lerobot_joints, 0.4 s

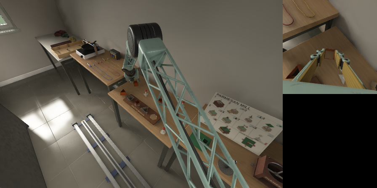R joints -34 66 73 -53 21 -115, 1005 538 105, 54 1 -84, 24 -96 14, 45. Torso joints 159. Base. Head 14 45. Camera 59 230 889, 69 18 -70, 25 -97 0
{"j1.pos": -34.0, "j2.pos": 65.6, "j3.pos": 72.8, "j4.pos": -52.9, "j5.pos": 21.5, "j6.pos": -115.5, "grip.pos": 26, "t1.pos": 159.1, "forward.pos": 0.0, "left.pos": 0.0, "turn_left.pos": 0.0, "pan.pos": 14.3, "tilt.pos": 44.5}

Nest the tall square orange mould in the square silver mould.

{"j1.pos": -33.3, "j2.pos": 60.3, "j3.pos": 85.6, "j4.pos": -66.3, "j5.pos": 9.8, "j6.pos": -115.3, "grip.pos": 22, "t1.pos": 159.1, "forward.pos": 0.0, "left.pos": 0.1, "turn_left.pos": 0.0, "pan.pos": 14.4, "tilt.pos": 44.5}
